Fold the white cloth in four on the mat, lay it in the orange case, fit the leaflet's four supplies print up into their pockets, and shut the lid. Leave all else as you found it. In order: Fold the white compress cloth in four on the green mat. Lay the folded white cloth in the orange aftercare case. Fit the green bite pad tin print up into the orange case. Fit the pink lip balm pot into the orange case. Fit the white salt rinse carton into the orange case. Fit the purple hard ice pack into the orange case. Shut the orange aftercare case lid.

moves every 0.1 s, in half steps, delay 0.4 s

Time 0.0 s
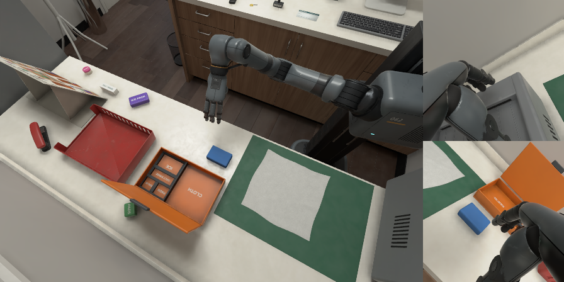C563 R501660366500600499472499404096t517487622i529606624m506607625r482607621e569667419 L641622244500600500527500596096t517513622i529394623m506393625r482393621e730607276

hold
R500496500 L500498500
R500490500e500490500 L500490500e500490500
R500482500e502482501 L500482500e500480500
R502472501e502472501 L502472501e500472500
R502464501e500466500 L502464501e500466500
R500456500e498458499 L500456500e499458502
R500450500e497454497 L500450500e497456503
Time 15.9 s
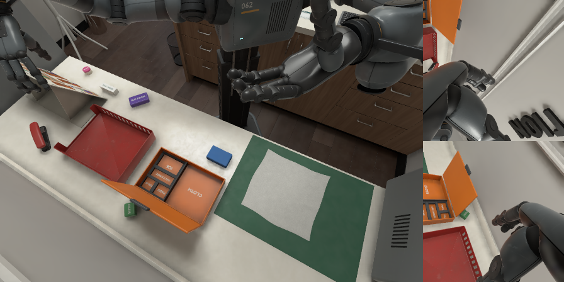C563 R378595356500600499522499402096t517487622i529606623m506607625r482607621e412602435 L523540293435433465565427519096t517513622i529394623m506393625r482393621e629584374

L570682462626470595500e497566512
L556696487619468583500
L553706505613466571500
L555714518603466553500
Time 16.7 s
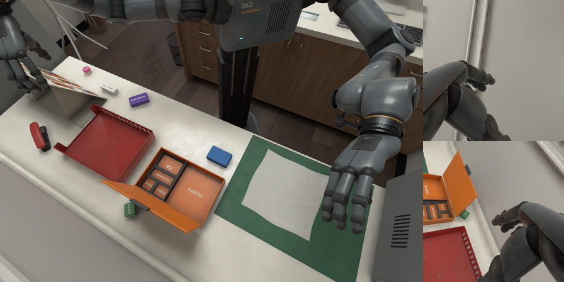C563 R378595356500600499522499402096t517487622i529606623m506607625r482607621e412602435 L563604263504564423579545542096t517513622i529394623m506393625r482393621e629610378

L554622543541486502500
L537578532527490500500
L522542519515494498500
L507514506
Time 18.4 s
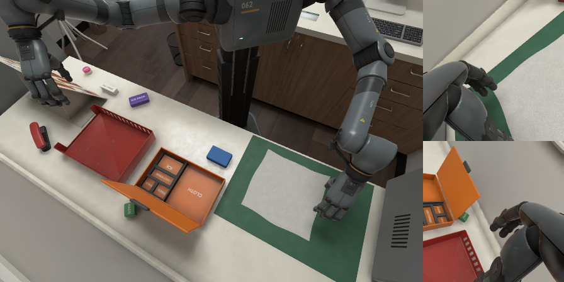C563 R388610348500600495513496401074t517501624i528591625m506592625r483592621e416612441 L587674281500600500550500587074t517499624i528409625m506408625r483408621e630624385

R582590447492514500500t500505500i500495501m500498500 L500510500t500498500i500502500m500502500
R588582449494514500500t500499500i500501500 Lt500507500i500497500m500501500
R594574450494512498500 Lm500498500
R602568451496510499500 Lm500498500
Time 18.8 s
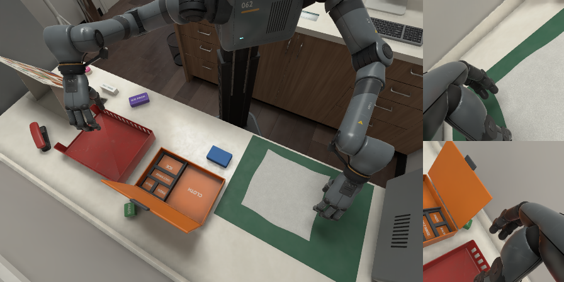C563 R404631337499599489501489401066t517505624i527587624m506588625r484587621e422622446 L586676281500600500550500587060t517490624i527415625m506413625r484413621e629625385

R608560451498510499500
R614548454500508500500 L501500498
R617536455501506498500
R623526459502504499500
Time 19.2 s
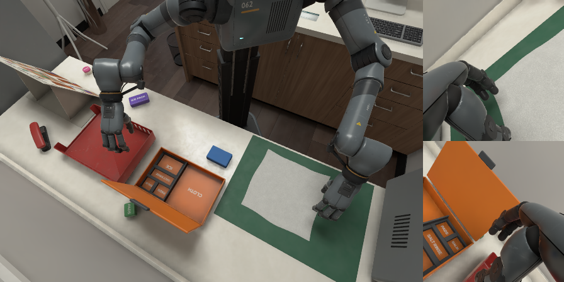C563 R423649326498599485491485402061t517508624i527585625m506586625r484586621e426630444 L586678281500600500550500587058t517490624i527415625m506415624r484413621e629625385

R623518463504502499500
R624516468505504497500
R622516473507506498500
R621516479507508498500
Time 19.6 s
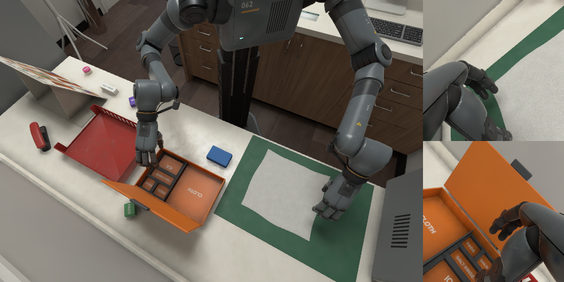C563 R447660315498599485484485402062t517507624i527586625m506586625r484586621e430640432 L586678280500600500550500587062t517492624i527414625m506414624r484413621e629625385

R620516483505508497500e553528420
R616518488505510497500 Le503494497
R613520492505512497500
R610520495505514497500
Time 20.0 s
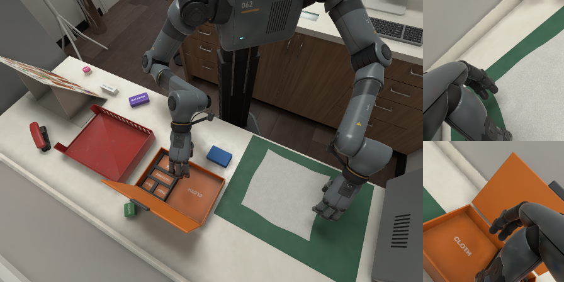C563 R473665308498599489480489403062t517507624i527586625m506586625r484586621e437648413 L586678280500600500550500587062t517493624i527414625m506414624r484413621e629625385

R609522499505516497500
R610522501505516497500
R608522501505516497500e586508455
R606522500505516497500e587502459
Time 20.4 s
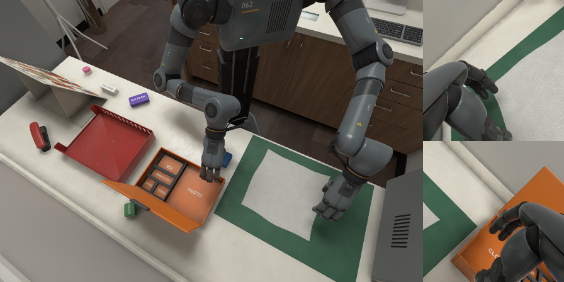C563 R499669305498600493472492404062t517507624i527586625m506586625r484586621e450654397 L586677280500600500550500587062t517493624i527414625m506414624r484413621e629624385

R602520501505516497500e587498467
R587516503505512497500
R564514502504510499500
R533508501
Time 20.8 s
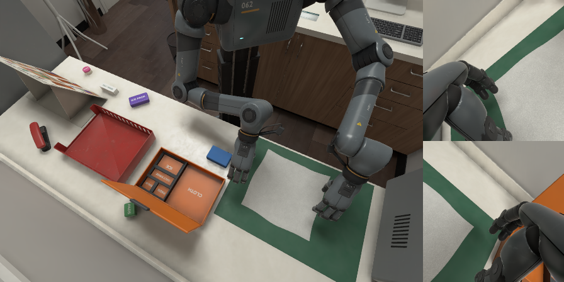C563 R522674305499600496460496408062t517507624i527586625m506586625r484586621e469657387 L586678280500600500550500587062t517493624i527414625m506414624r484413621e629624385

hold
R498498499
hold
R500500500
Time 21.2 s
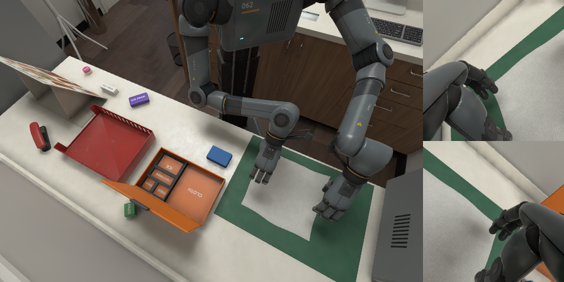C563 R541678306499600500451500413062t517507624i527586625m506586625r484586621e485656381 L587678280500600500550500587062t517493624i527414625m506414624r484413621e629624385

hold
R496514499 L500512500
R488532497 L498532499
R481548492e474502505 L496550499
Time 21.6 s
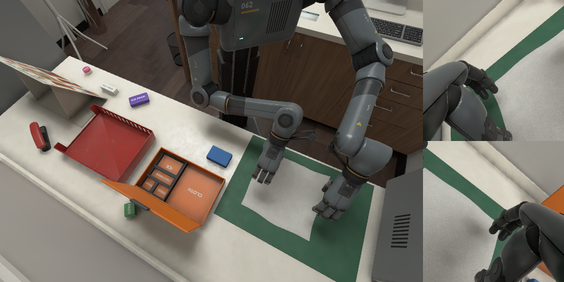C563 R542678306500600500450500413062t517507624i527586625m506586625r484586621e487656381 L586678280500600500550500587062t517493624i527414625m506414624r484413621e629624385

R479558492e470502504 L497556497
R485554494e479504506 L499552496
R490544497e491504510 L501544498500500500500
R496532499e496502507 L500532500
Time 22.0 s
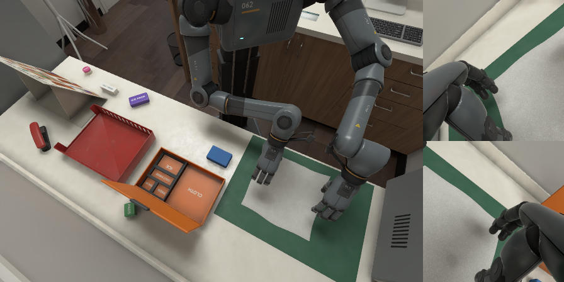C563 R541681305499600500450500413062t517507624i527586625m506586625r484586621e486656382 L586681280500600500550500587062t517493624i527414625m506414624r484413621e628626385

R499526502e498502506 L501526502
R499518502e499502504 L499518502
hold
R500512500
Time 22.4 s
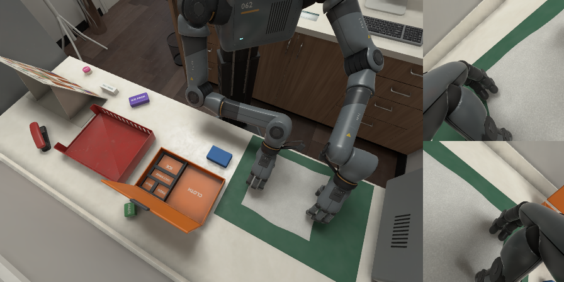C563 R538692304500600500450500413062t517507624i527586625m506586625r484586621e481657383 L586692280500600500550500587062t517493624i527414625m506414624r484413621e624629384

hold
Ri500499500
Rt500501500r500495500 Lt501499500r500505500
R500510500t500510499i500494500m500497500r501494500 Lt501488500i500505500m500503500r501506500
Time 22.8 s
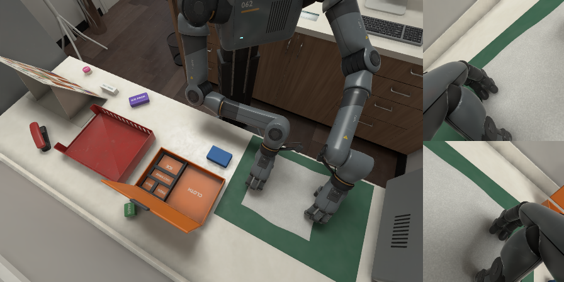C563 R537695304499600499450499413062t517508624i527586625m506587624r484586621e481657383 L586695280500600500550500587062t516493624i527414625m506414624r484413621e622629384

Rt501519498i499489500m500494500 Lt502478498i499511500m500506500
Rt501524497i499487499m500492500r500497500 Lt502472496i499514499m500508499
Rt502528495i499484498m500488499r500496500 L501510498t503464491i499519497m500512498r500503500
Rt501516497i499488498m500487499r501493500 Lt502477494i499517497m500513499r501508500
Rt499483503i501508501m500496501r500501500 Lt500494499i499512498r501511500
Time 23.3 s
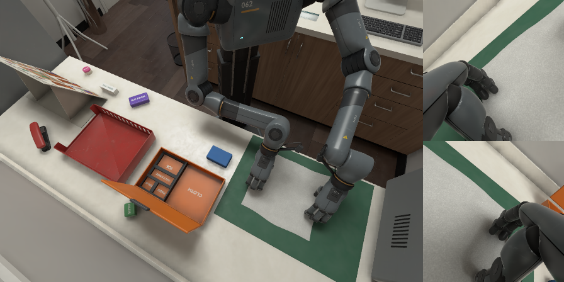C563 R537695304499600499450499413058t517510623i527583625m506587624r484582621e481657383 L586695280500600500550500587060t516491624i527416625m506414624r484418621e622629384

R504508507502502499500t498481504i501509502m500494501r500500499 Lt498524506i501494501m500497502r500502500
R504508507t499481503i501510501r500503500 Lt498528506i501487502m500492502r500496500
Rt499488501m500493501 Li501485502m500491502
Rt499489501m500493501 Lt499514501i501488501m500492501
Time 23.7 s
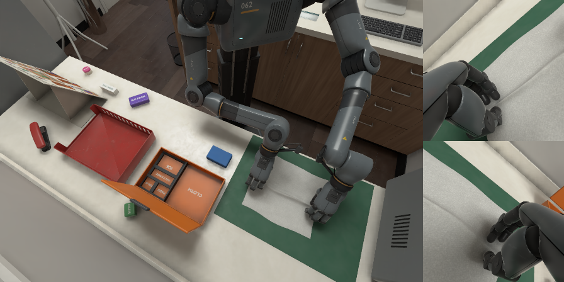C563 R537695303499600499450498413021t518537620i525567623m506582624r485576621e481657383 L585695279499600499550501587011t519457617i526431623m506428623r485424621e622629384

R501510502t499489500m500493500 Lt499511501i501491500m500493501
Rt499490500 Lt499510501
Rt499493500r500499500 Lt499506501i501494500r500501500
Rt500499500i500499500m500498500r500495500 Lt500502500i500503500m500502500r500502500
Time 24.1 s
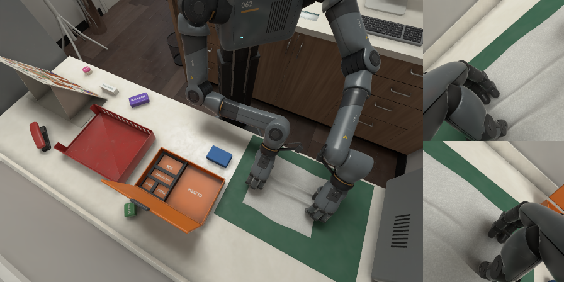C563 R537695303499600498450498414043t517520623i526578624m506581625r485579621e481657383 L586695280500600499550501587040t517479623i526422625m506423625r485422621e622629384

Rt500507500i500496500r501494500 Lt499500500i499506500m500504500
Rt501514498i499493499m500496499 Li500499500m500501500r500499500
Rt501517497i499491499m500494499 Lt500489498i500502499m500504499r500499500
Rt501513497m500493499r500497500 Lt501478495i499508499m500508498r500500499
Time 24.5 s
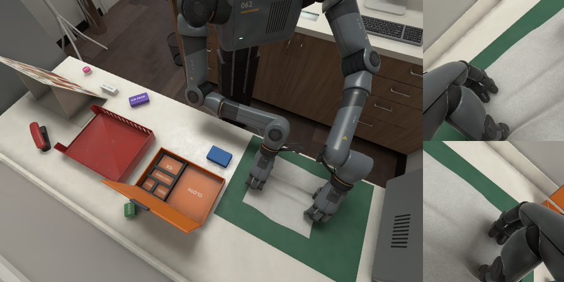C563 R537695303499600499450498414045t517517623i526579624m506577625r485579621e481657383 L585695279500600500550500587049t517482624i527414625m506420625r485422621e622629384

Rt500503500i500497500r500496500 Lt502471492i499514498m500510498r500501500
Rt499488503i500503501m500495501r500501500 Lt503472491i499516498m500512498r500503500
Rm500494501 Lt502485495m500509499r500505500
Rt499494502m500500501r500500499 Lt498522507i500497501m500499502r500503500
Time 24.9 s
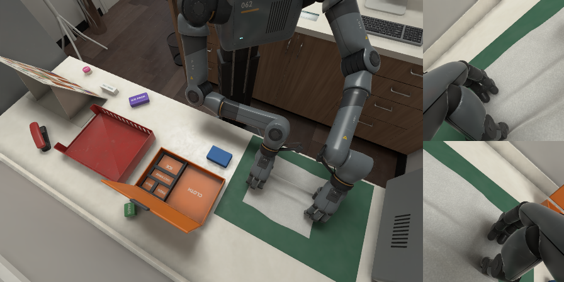C563 R537695303499600499450498414025t518532621i526570623m506578624r485573621e481657383 L585695280500600499550501587038t517474622i527419624m506422624r485423621e622629384

Rt500505500i500497500m500499500r500497500 Lt498521508i500498501m500497502r501507500
Rt501513497i499493499m500497499 L506506502t498513506i500500501m500498502r501507500
Rt501516496i499491498m500494499 Lt499511502m500497501r500501500
Rt501517495i499491498m500491499r500499500 Lt499506501m500501500r500501500
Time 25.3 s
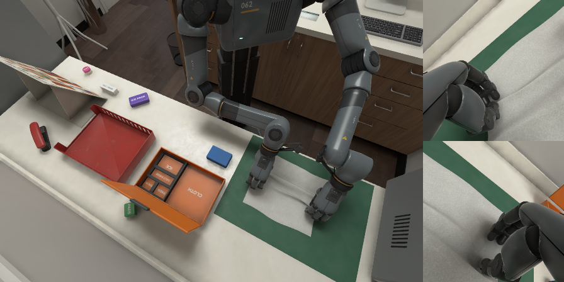C563 R537695303499600499450498414033t517525623i526572624m506577625r485573621e481657383 L585695280499600499550501587002t520450615i526430623m506433622r485426621e622630384

Rt502517493i499490497m500489498r500499500 Lt500502500i500499500m500499500r500501500
Rt501512495r500498500 Lt500496500i500501500m500501500r500504500
Rt499490504i500504502m500499500 Lt500491499i500503500m500501500
Rt498480507i501508503m500496502 Lt501489498i500505499m500502500
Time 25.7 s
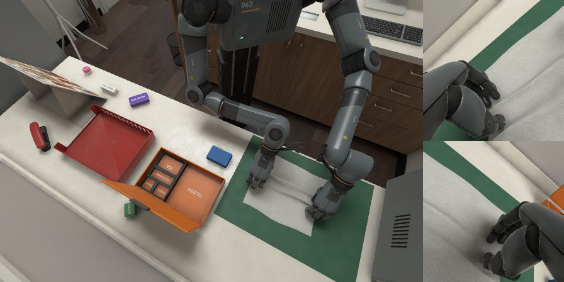C563 R537695303499600499450498414014t518540620i525564623m506578624r485570621e481657383 L585695280499600499550501587024t517470623i526429624m506431624r485431621e622629384

Rt498485506i501507503m500501502r500498500 Lt501482494i499510498m500505499
Rt500500501i500500501m500498501r500498500 Lt502483494i499513497m500506499r500501500
Rt501512496i499493498m500497499r500497500 Lt501490496i499509498r500502500
Rt501513496m500496499 Lt500500501i500502500
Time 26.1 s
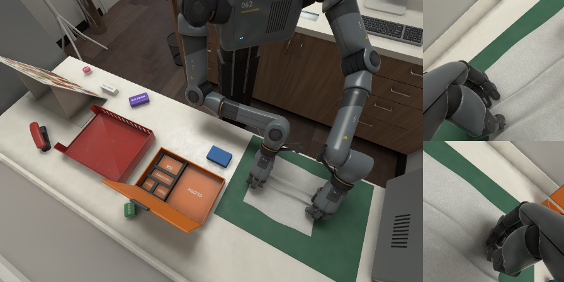C563 R537695304499600499450499414007t518543619i525561623m506574623r486568621e481657383 L586695280500600499550501587020t517467623i526429625m506432624r486434621e622629384

Rt502517493i499488496m500494498r500498500 Lt500498499i500504499m500504499r500503500
Rt502514494i499490497m500493499 Lt500498500
Rt502518491i499489496m500491498 Lt501488494i499509497m500507498r500502500
Rt503517491i499488495m500491498 Lt502487494i499510497
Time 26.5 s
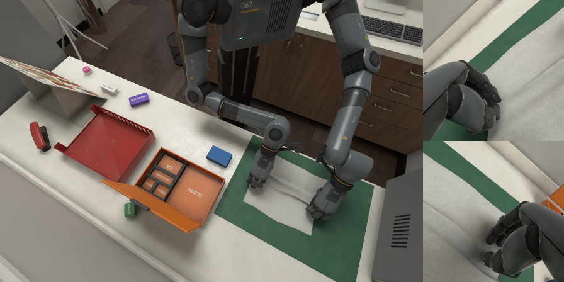C563 R537695303499600499450499414007t518543620i525561623m506572623r486565621e481657383 L585695279500600499550501587000t518453618i525438623m506436623r486436621e622629384

Rt503517491i499487495m500492499r500499500 Lt503482490i499513495m500507498r500502500
Rt500485507i501506502m500503503r500497500 Lt503481490i499515495
Rt500484507m500500503r500495500 Lm500507498r500502500
Rm500494503r500495500 Lt503481490i499516495
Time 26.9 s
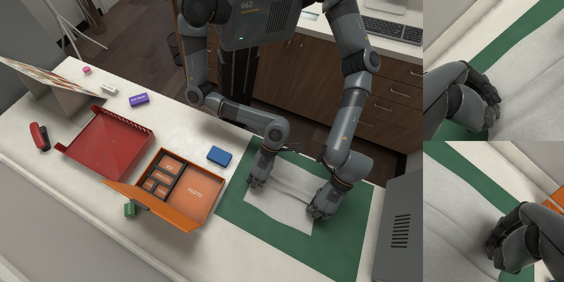C563 R537695303499600499450499414000t517550617i525558623m506567622r486564621e481657383 L585695280500600499550501587000t518452618i525438623m506440622r486438621e622629384

Rt501507497i500497499m500499500r500498500 Lr500502500
Rt503522491i499487496m500495498 Lt503485492i499515495
Rt503527487i499484494m500495496r500499500 Lt503487493i499514495m500506498r500502500
Rt504523487i499485494m500493497r500499500 Lt504482490i499517494m500508497
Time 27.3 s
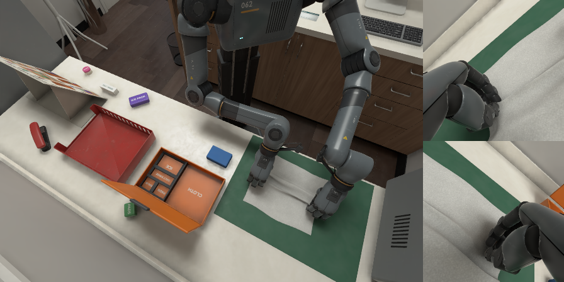C563 R537695304500600499450499414004t517542622i525561624m506564624r486560621e481657383 L586695280500600500550500587000t518450618i525438624m506441623r486440621e622629384

Rt504521488 Lt504481489i499517493
Ri499484494m500496499 Lt504480489i499518493m500509497r500501500
Rt500491506i500505502m500500503r500494500
hold
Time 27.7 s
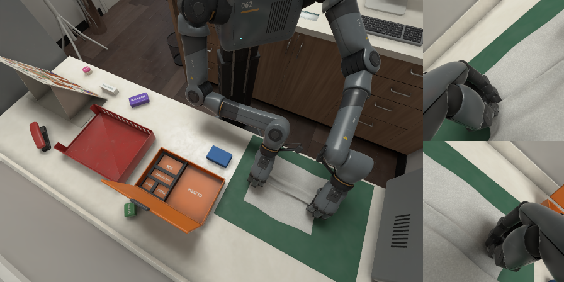C563 R537695304499600499450499414000t517551619i525558623m506560622r486559621e481657383 L585695280499600499550501587000t517449618i525438624m506441623r486442621e622629384

Rt501493504m500499502r501494500 Lt505479488i498519493m500510496r500501500
Rt501499501m500496501r501494500
Rr500495500
Rt501505498i500497499m500499499r500504499 Li498519492r500501500
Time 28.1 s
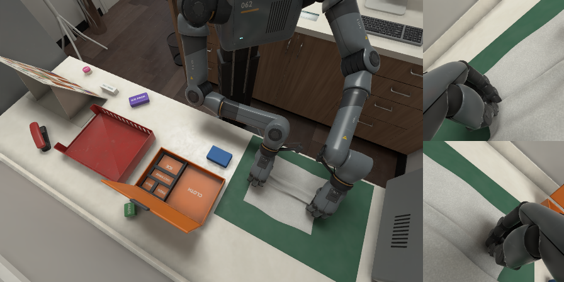C563 R537695304500600499450499414000t516550621i525559624m506559623r487556621e481657383 L585695280499600499550501587000t516449618i525439624m506441624r487443621e622629384

Rt503520491i499488496m500495497r500505499 Lm500511495
Rt505531483i498481493m500491496
Rt505530482i498479492m500490496
Rt505527484m500491496
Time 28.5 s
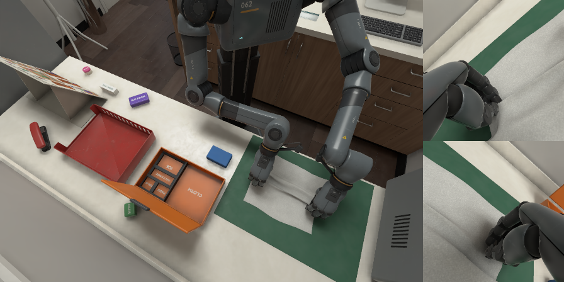C563 R537695303500600499450499414000t517546623i525562625m506558625r487549621e481657383 L585695280499600499550501587000t516449619i525439625m506441624r487444621e622629384

hold
hold
hold
R498492499i498479491 L509490497t505478487
